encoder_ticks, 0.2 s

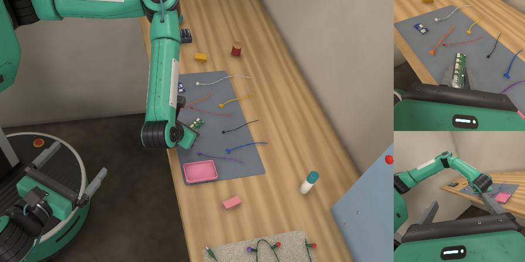R joints 45 32 -34 106 120 -61 138, 540 -29 198, -12 99 -7, 98 11 -14, 110. L joints 99 30 -119 92 -109 107 146, 627 319 16, 3 76 -65, 100 -6 -2, 29. Torso joints 502. Camera 921 -278 870, -25 56 -79, 84 53 10
2560,2408,1661,3258,3409,1355,3623,110,3173,2394,693,3096,802,3271,3713,29,502

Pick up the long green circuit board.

2560,2408,1662,3259,3409,1356,3623,110,3200,2416,696,3142,793,3270,3684,22,502
